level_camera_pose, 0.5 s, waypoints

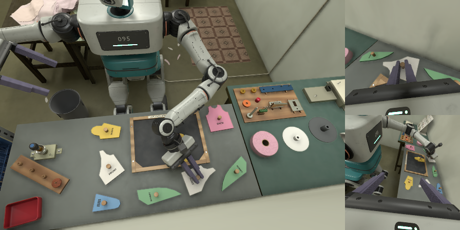R -397 531 405, 77 64 4, 15 -13 -98, 128. L 139 746 107, 55 64 -54, -71 0 -71, 16. Base. Camera 805, 5 89 45, 100 -5 0
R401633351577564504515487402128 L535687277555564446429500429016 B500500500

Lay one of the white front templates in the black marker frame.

L525682287535564432411500455000
